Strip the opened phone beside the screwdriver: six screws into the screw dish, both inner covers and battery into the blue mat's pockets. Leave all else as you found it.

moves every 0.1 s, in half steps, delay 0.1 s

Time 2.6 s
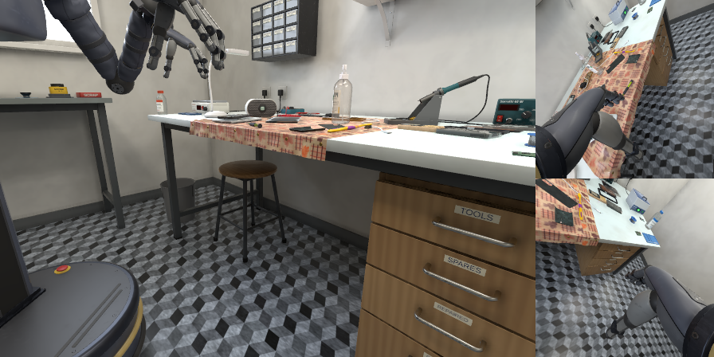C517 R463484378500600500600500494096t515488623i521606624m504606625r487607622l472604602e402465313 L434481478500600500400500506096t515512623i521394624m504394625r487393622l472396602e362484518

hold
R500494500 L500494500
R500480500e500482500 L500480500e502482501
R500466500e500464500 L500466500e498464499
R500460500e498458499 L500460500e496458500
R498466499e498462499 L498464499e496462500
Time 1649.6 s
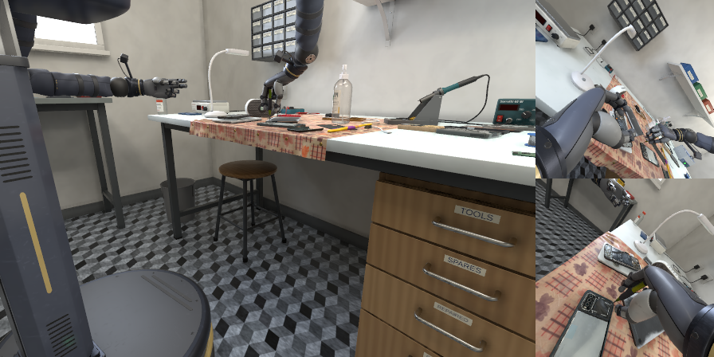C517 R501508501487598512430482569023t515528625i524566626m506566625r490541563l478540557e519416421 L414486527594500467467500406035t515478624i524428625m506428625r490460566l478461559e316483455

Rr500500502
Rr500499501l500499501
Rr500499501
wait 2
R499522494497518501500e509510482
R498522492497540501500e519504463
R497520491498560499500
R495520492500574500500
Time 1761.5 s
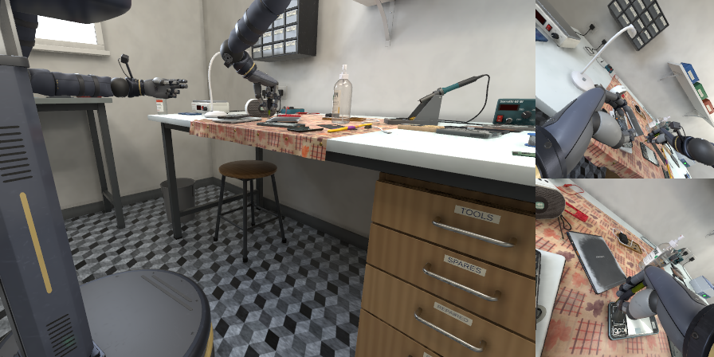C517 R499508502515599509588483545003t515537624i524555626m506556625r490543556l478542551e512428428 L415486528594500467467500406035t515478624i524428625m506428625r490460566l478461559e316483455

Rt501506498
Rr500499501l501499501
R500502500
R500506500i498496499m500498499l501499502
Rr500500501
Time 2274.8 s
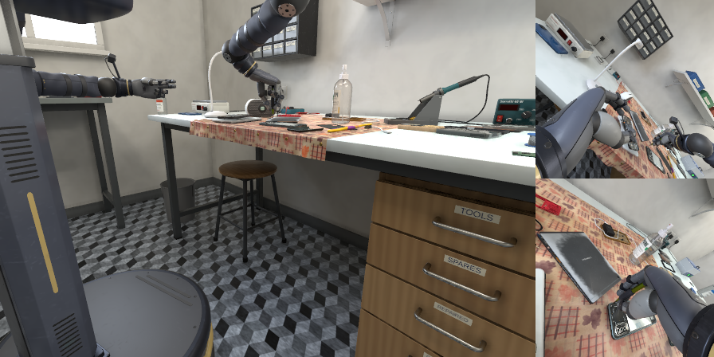C517 R502507503515599504596484523003t515538624i525557625m506555625r490543556l478542551e511442429 L403486529597500475475500403035t515478624i524428625m506428625r490460566l478461559e312483448

R499500497500486500500
R499500497500472500500t501508497m500498499e523482479
R500500496500466500500
R499500494500468500500
R499502494500476500500
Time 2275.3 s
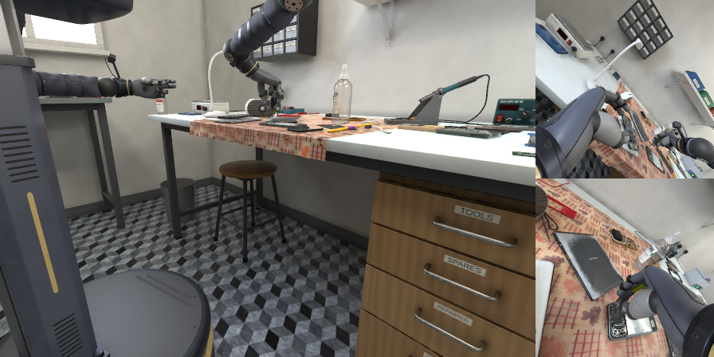C517 R502507503515599507591484539003t515538624i525557625m506555625r490543556l478542551e515439425 L403486529597500475475500403035t515478624i524428625m506428625r490460566l478461559e312483448

R501502498500486500500t501510497m500497499
R500502500i497492497
hold
hold
hold
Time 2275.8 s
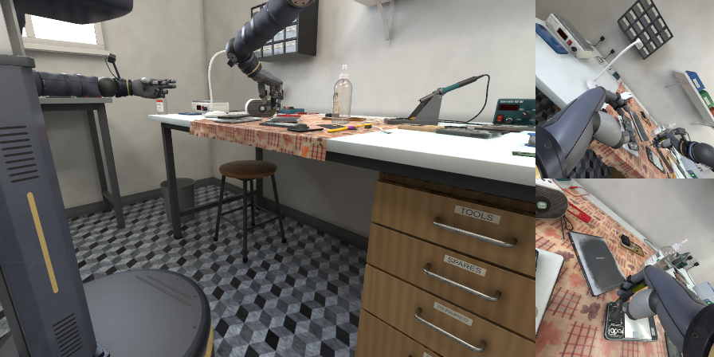C517 R502508503514599509585484550003t515538624i524557625m506555625r490543556l478542551e517438422 L403486529597500475475500403035t515478624i524428625m506428625r490460566l478461559e312483448

hold
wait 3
Rt501509497i499492497m500498499
hold
hold
R500502500
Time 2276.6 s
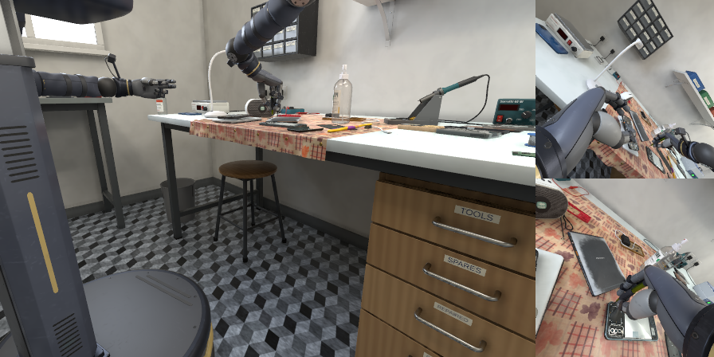C517 R502508503514599509585484550003t515538624i524557625m506555625r490543556l478542551e517438422 L403486529597500475475500403035t515478624i524428625m506428625r490460566l478461559e312483448

R500506500
hold
Rt501510497i497492497
Rt502512496i497491497m500496498
Rt502513495i497490496
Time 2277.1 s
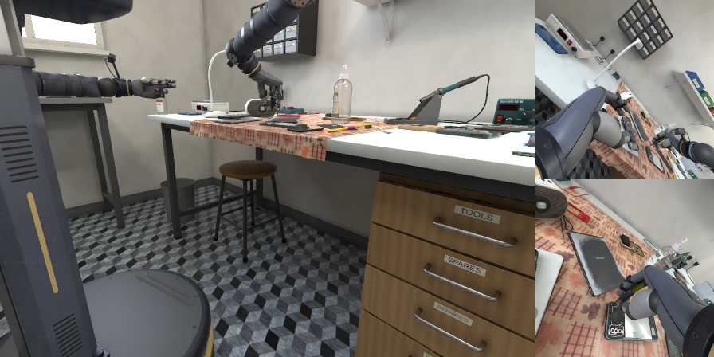C517 R502508503514599509585484549003t515538624i524557625m506555625r490543556l478542551e517439422 L403486529597500475475500403035t515478624i524428625m506428625r490460566l478461559e312483448

Rt502514495
hold
Rm500496498
Rt502514495i498489496
hold
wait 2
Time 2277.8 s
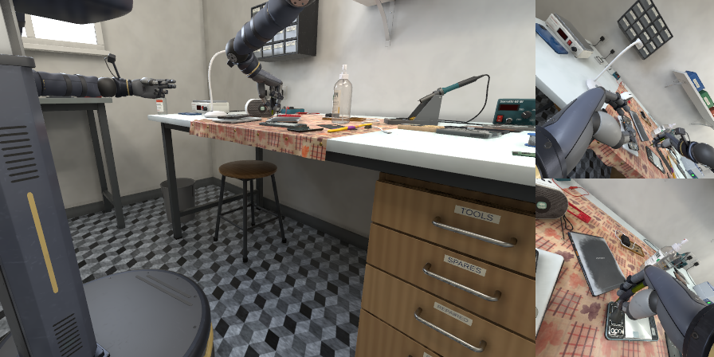C517 R502508503514599509585484549003t515538624i524557625m506555625r490543556l478542551e517439422 L403486529597500475475500403035t515478624i524428625m506428625r490460566l478461559e312483448

hold
R501506498
R501508498
hold
hold
Rt501513495i497490496
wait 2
R501508498
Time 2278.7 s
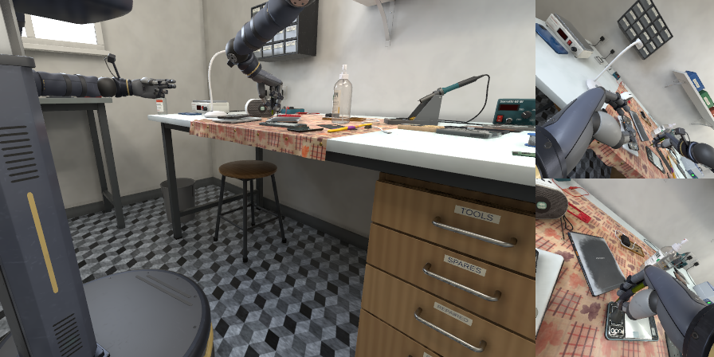C517 R502508503514599509585484549003t514538624i524557625m506555625r490543556l478542551e517439422 L403486529597500475475500403035t515478624i524428625m506428625r490460566l478461559e312483448

Rt502515495i498489496
hold
hold
hold
Rt502513495i498490496
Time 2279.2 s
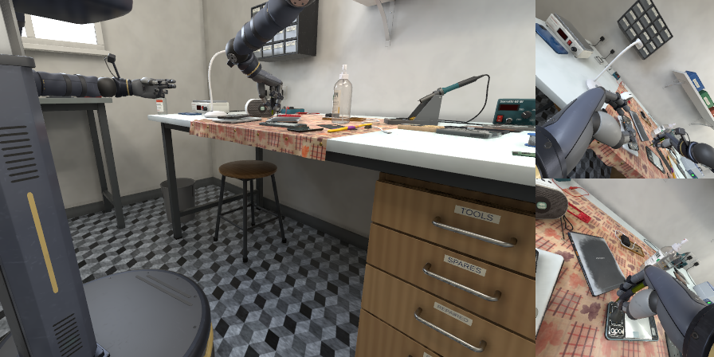C517 R502508503514599509585484549002t515538624i524557625m506555625r490543556l478542551e517439422 L403486529597500475475500403035t515478624i524428625m506428625r490460566l478461559e312483448

Rt501507498i499494498m500498499
Rt500501500i500499500m500499500
Rt500499500i499502500m500501500
Rt500498500i499503500m500503500
Rt500496500i500504500m500504500
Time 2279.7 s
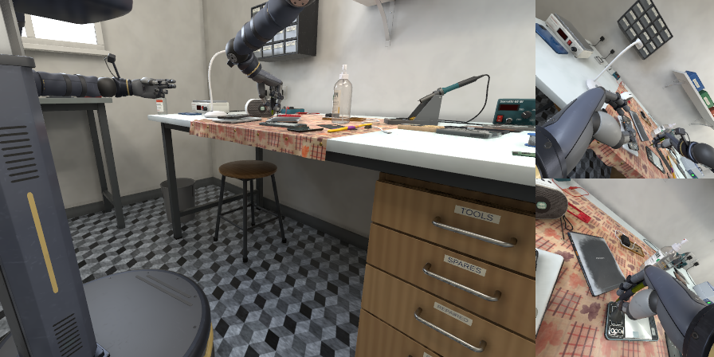C517 R502508503514599509585484549005t514536624i524558626m506556625r490543556l478542551e517439422 L403486529597500475475500403035t515478624i524428625m506428625r490460566l478461559e312483448

Rt500493500i500507500m500509500r500499502l500499501
Rt501493500m500510500r500498504l501498503
Rm500506500l501498505
Rr500499506
hold
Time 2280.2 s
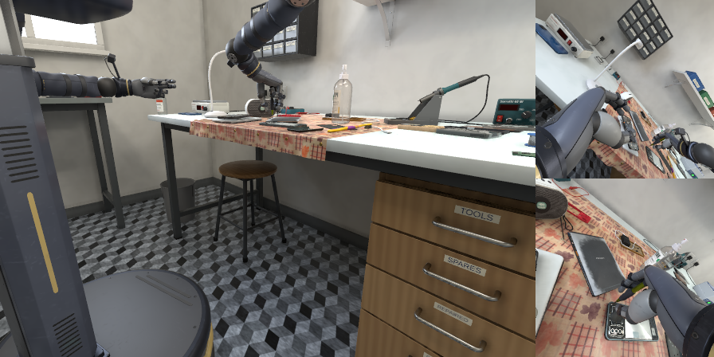C517 R502508503514599509585483549022t515529624i524566626m506566625r490541560l479540555e517439422 L403486529597500475475500403035t515478624i524428625m506428625r490460566l478461559e312483448

R501508498499506502500r500500504l500500502
R501510498499522502500
R500510500499540502500r500500502l500500502
R497510501500556500500r500500502l500500502e460520548
R498510503500560500500e453522551
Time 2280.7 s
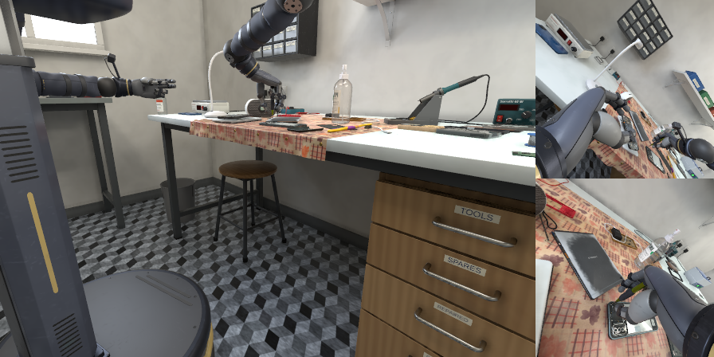C517 R502508503515599506594484530023t515528624i524566626m506566625r490541565l479539558e514441425 L403486529597500475475500403035t515478624i524428625m506428625r490460566l478461559e312483448

R498510503499552502500e457522541
R500510500497536501500
R499510497497516501500
hold
hold
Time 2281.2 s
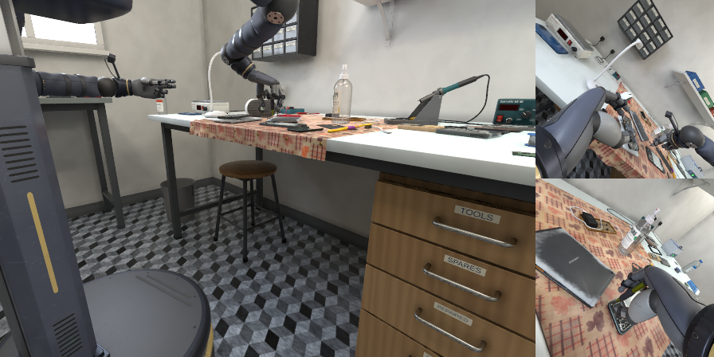C517 R502508503516599501599484497023t515528624i524566626m506566625r490541566l478539559e506444434 L403486529597500475475500403035t515478624i524428625m506428625r490460566l478461559e312483448

R500510500
hold
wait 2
Rt500504500i499494499m500496500
hold
Ri500494499m500496500
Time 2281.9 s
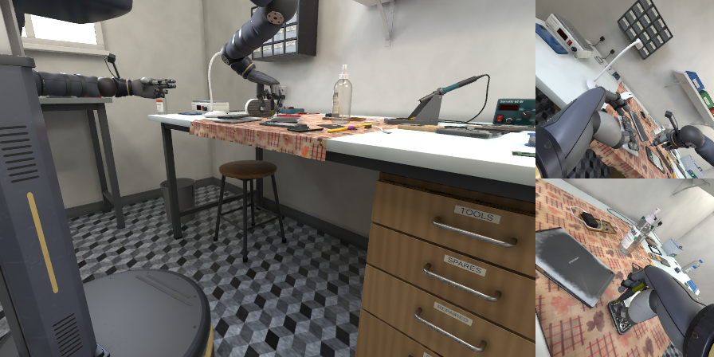C517 R502508503516599501599484497021t515529624i524565626m506565625r490541566l478539559e505444435 L403486529597500475475500403035t515478624i524428625m506428625r490460566l478461559e312483448

Rt500503500i500496500m500496500
Rt500503500m500496500
Rt500503500i500496500m500496500
Rt500503500i500501500m500496500
Rt500504500
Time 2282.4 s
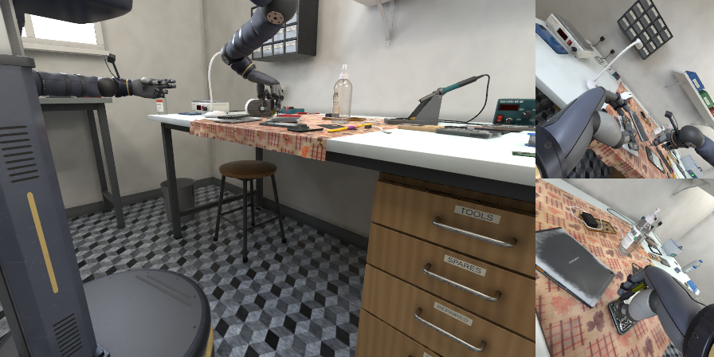C517 R502508503516599501599484497009t515534624i524559625m506559625r490541566l478539559e505444435 L403486529597500475475500403035t515478624i524428625m506428625r490460566l478461559e312483448

Rt500503499i499497499m500499499
Rt501510496i499493498m500496497r500500497l501500498
Rt501516493i498490497m500493496
Rt502516494r500500497l501500497
Rt502516494i498490497m499493497r500500497
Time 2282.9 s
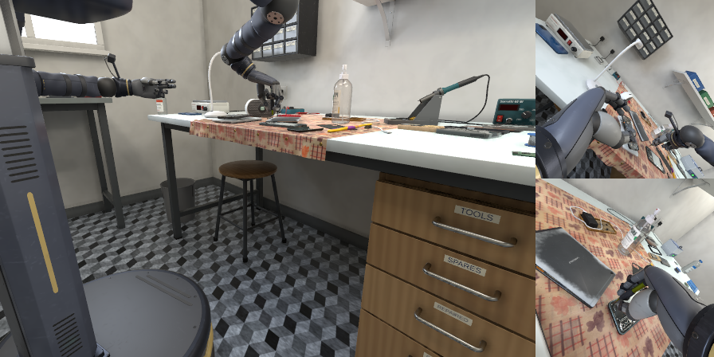C517 R502508503516599501599484497004t515538623i524558625m506556624r490541564l479539558e505444435 L403486529597500475475500403035t515478624i524428625m506428625r490460566l478461559e312483448

R501512498l500500498
R501514498500498500500r500500497l500500498
R499514497500494500500t502517494r500500497l500500498
R500514496499488502500
R502514497499482502500i498490496r500501497l500501498
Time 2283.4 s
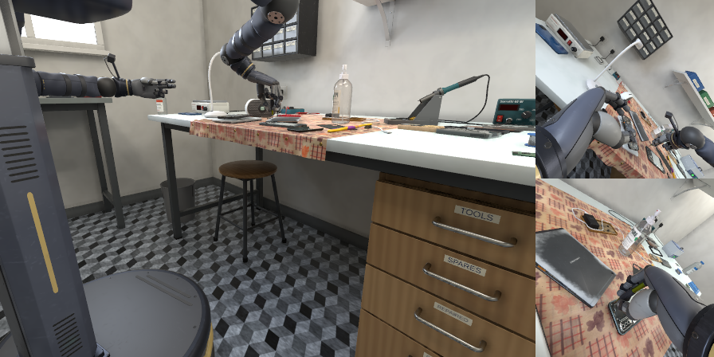C517 R502508503517599502599483500003t515538623i524557625m505555624r490540559l479540554e506445434 L403486529597500475475500403035t515478624i524428625m506428625r490460566l478461559e312483448

R502514497497478501500
R502514494497474501500
R503514495499470502500r499501499l500501499
R503514495499468502500
R503514495497464501500e526486471
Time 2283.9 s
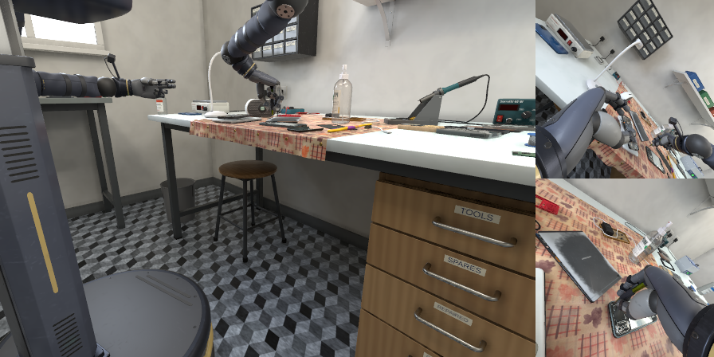C517 R502508503515599506596484524002t515538623i524557625m505555624r490542557l478541552e511443429 L403486529597500475475500403035t515478624i524428625m506428625r490460566l478461559e312483448

R503514495497462501500m501495498r500501499l500501499e527484470
R503514495499460502500e527486465
R503514495499460502500e526486464
R503514495497460501500
R503514495497460501500
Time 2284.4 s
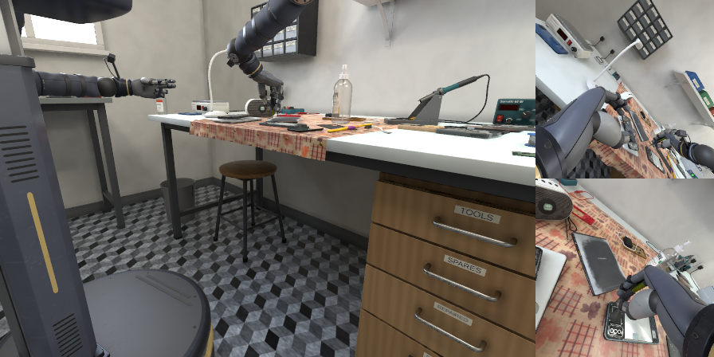C517 R502508503513599511581484556003t516538624i524557625m506555624r490543556l478542551e518438421 L403486529597500475475500403035t515478624i524428625m506428625r490460566l478461559e312483448

R505514496499460502500
R505514496499460502500
R505514496499460502500e517484470
R504514498500458500500e515484474
R504514498498460499500e513484475
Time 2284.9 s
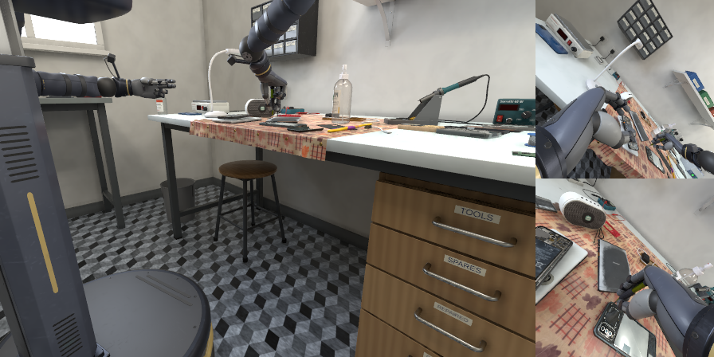C517 R503508502508599514554484582003t516538624i524557625m506555624r490543556l478542551e523433412 L403486529597500475475500403035t515478624i524428625m506428625r490460566l478461559e312483448

R504514498497460501500e511484479
R504514498499460502500e509482482
R505514496499462502500
R504514498499466502500
R504514498500470500500
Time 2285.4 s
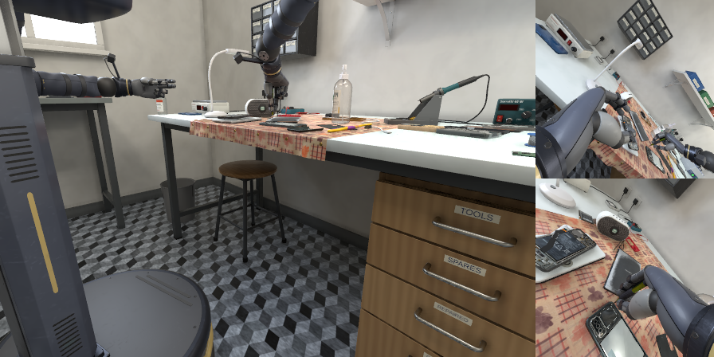C517 R503508502502599516521484596003t516538624i524557625m506555624r490543556l478542551e527427406 L403486529597500475475500403035t515478624i524428625m506428625r490460566l478461559e312483448

R504514498498472499500
R504514498497476501500t501516494i498489496m499496499
R503514499497482501500
R503514499497486501500
R503514499500490500500
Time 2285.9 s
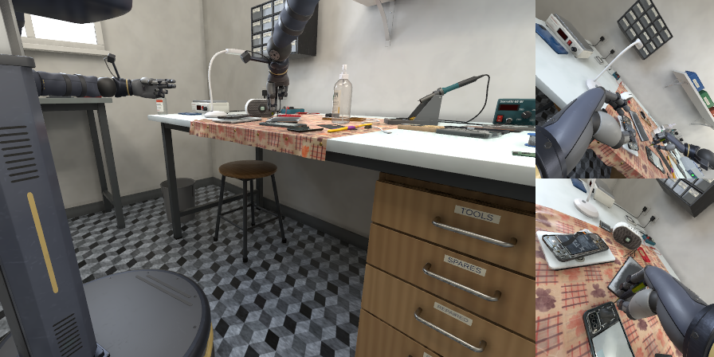C517 R503508502499599516499484599002t516538624i525556625m505555624r490543556l478542551e527422407 L403486529597500475475500403035t515478624i524428625m506428625r490460566l478461559e312483448

hold
R504514498
R503514499497500501500
R503514499
hold
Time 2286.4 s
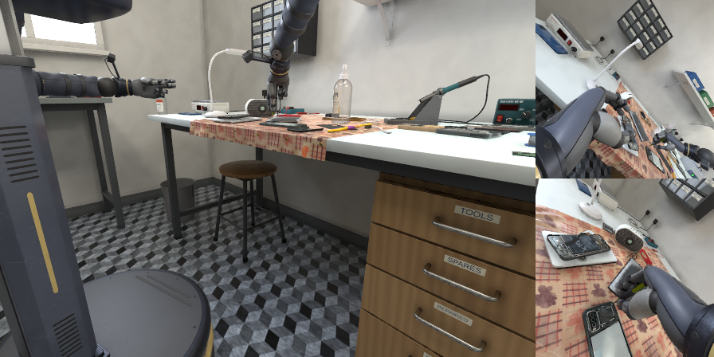C517 R503508502498599516496484599002t516538624i525556625m505555624r490543556l478542551e527420408 L403486529597500475475500403035t515478624i524428625m506428625r490460566l478461559e312483448

hold
R503512499t500508497i498495498m500498499
R502510501498504499500t500499500i500499500m500499500
R500510500498520499500t500498500i500501500m500502500
R498510499498540499500t500498500i500503500m500503500
R498510499500560500500t500497500i500504500m500505500e492556495
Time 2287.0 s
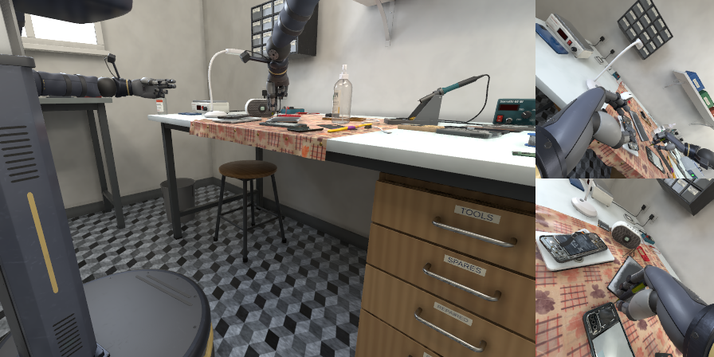C517 R503508503500599516506484599006t516536624i525557625m505555624r490543556l478542551e527422407 L403486529597500475475500403035t515478624i524428625m506428625r490460566l478461559e312483448

R498510499500576500500t500493500i500508500m500509500r500499502l500499501e483554520
R496510500500584500500r500497503l501498505e474552540
R494510501500586500500i499505500m501506501r500498506l500499503e466548557
R494510501498586499500m501502501r500499504l501498506e457542570
R496510502498586499500i499500500e450540575
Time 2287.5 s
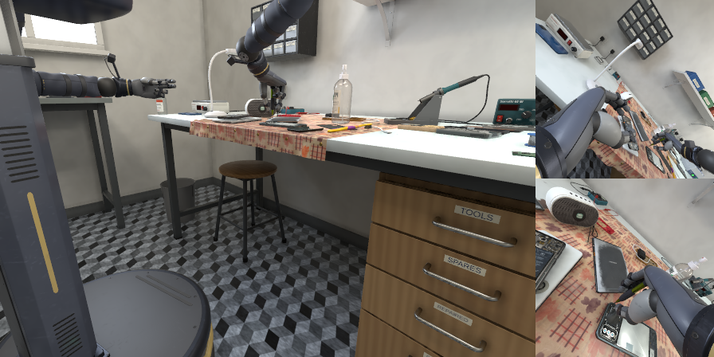C517 R503508503510599513571484569022t515529624i524566625m506565625r490540560l478541554e522435413 L403486529597500475475500403035t515478624i524428625m506428625r490460566l478461559e312483448

R496510502497586501500r500500502e442538575
R496510502497582501500r500500502l500500502e438536570
R496510502498568499500r500500502e444530557
R497510501498552499500r500500502e457520541
R500510500499530502500r500500502
